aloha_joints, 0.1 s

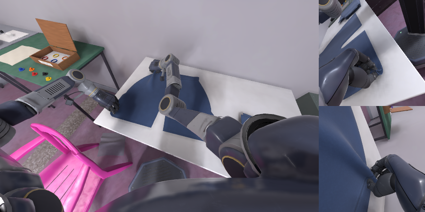R joints -13 62 48 40 -1 -55 -94, 764 -167 794, 47 -20 -86, 54 84 10, 8, tips 16 42 119, 20 64 124, 4 66 124, -13 67 122, -28 69 110. L joints 36 83 -102 61 130 -84 -104, 485 162 795, -3 -4 -100, 54 84 -5, 0, tips 17 -44 122, 23 -57 125, 4 -54 124, -12 -51 122, -27 -53 109. Torso joints 482. Base. Head -15 56. Camera 102 -18 1331, 54 -15 -83, -26 -97 0
[0.632, 1.453, -1.785, 1.069, 2.262, -1.460, -1.819, 0.00, 0.017, -0.044, 0.122, 0.023, -0.057, 0.125, 0.004, -0.054, 0.124, -0.012, -0.051, 0.122, -0.027, -0.053, 0.109, -0.227, 1.080, 0.834, 0.700, -0.024, -0.966, -1.640, 0.08, 0.016, 0.042, 0.119, 0.020, 0.064, 0.124, 0.004, 0.066, 0.124, -0.013, 0.067, 0.122, -0.028, 0.069, 0.110, 0.482, 0.000, 0.000, 0.000, -0.262, 0.976]

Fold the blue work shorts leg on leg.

[0.631, 1.450, -1.787, 1.067, 2.259, -1.458, -1.822, 0.00, 0.019, -0.067, 0.110, 0.020, -0.040, 0.118, 0.004, -0.049, 0.121, -0.012, -0.050, 0.122, -0.027, -0.053, 0.109, -0.225, 1.069, 0.846, 0.713, 0.008, -0.972, -1.673, 0.10, 0.015, 0.037, 0.121, 0.020, 0.061, 0.124, 0.004, 0.065, 0.124, -0.013, 0.062, 0.122, -0.028, 0.064, 0.110, 0.481, 0.000, 0.000, 0.000, -0.261, 0.976]
